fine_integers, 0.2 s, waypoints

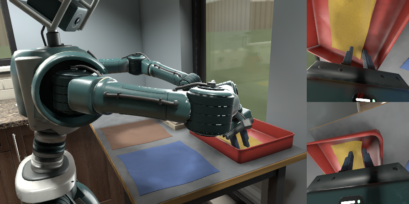R 549 -238 28, 34 0 -94, -94 -1 -34, 28. L 546 -50 28, 35 1 -94, -94 -2 -35, 28. Base. Camera 10 -812 406, 36 89 -27, 92 -39 -6
54906,-23775,2763,-20471,20176,-3628,2816,54551,-5024,2772,-20407,20049,-3660,2815,0,0,0

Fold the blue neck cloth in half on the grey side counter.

54818,-23729,3763,-20471,20175,-3627,2816,54415,-5065,3871,-20403,20054,-3661,2815,0,0,0
